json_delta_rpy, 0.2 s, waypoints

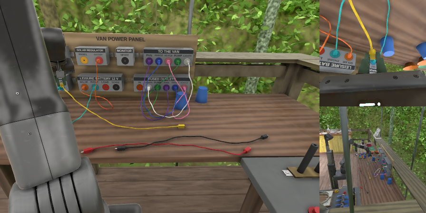R 607 236 185, 45 28 -85, -53 85 0, 13. Base. Camera -136 -151 443, 89 -7 -46, -7 -100 2

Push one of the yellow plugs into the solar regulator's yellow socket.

{"arm": {"position": {"x": 32.7, "y": -17.5, "z": 28.1}, "rotation": {"roll": 0.0, "pitch": -0.4, "yaw": -9.0}, "grip": 0.00}, "base": {"forward": 0.1, "left": 0.0, "turn_left": 0.0}}
